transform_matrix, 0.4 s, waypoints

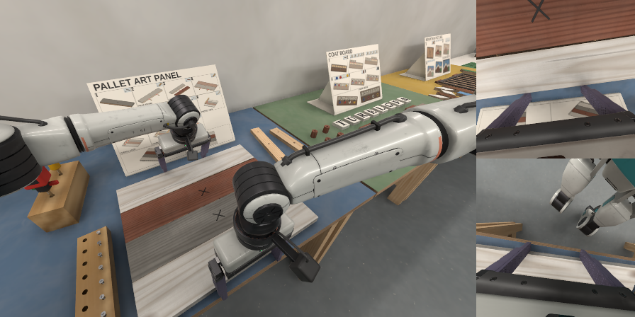R 309 -29 12, 0 0 -100, -52 85 0, 127. L 655 185 21, 36 23 -91, -54 84 0, 128. Base. Head 0 40. Camera 154 -1 456, 77 0 -64, 0 -100 0
right matrix: -0.852 -0.524 -0.004 0.309 -0.524 0.852 -0.002 -0.029 0.004 0.000 -1.000 0.012; gripper: 0.127
left matrix: -0.764 -0.536 0.358 0.655 -0.486 0.844 0.227 0.185 -0.424 -0.001 -0.905 0.021; gripper: 0.128
base: 0.000 0.000 0.000
head: -0.001 0.699

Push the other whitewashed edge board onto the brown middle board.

right matrix: -0.809 -0.586 0.047 0.329 -0.585 0.810 0.034 -0.017 -0.058 0.000 -0.998 0.011; gripper: 0.128
left matrix: -0.824 -0.469 0.318 0.635 -0.438 0.883 0.166 0.169 -0.359 -0.003 -0.933 0.011
head: -0.002 0.699
